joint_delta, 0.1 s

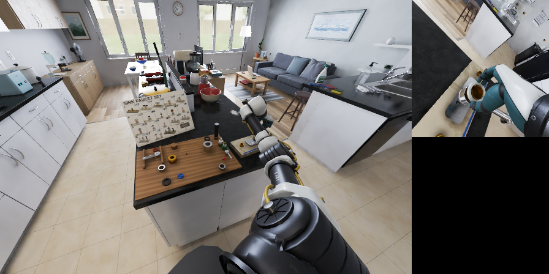R joints 31 57 55 12 -86 69, 348 -781 127, -1 0 -100, -18 -98 0, 50, tips 15 11 125, 24 76 126, 6 76 125, -10 42 59, -21 41 54. Torso joints 419. Base. Head -42 38. Camera 57 -65 624, 58 -52 -63, -67 -74 0

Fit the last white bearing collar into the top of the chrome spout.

R500500500500500500485t500506500i500497499m500496499r500500500l501500500 B500500500
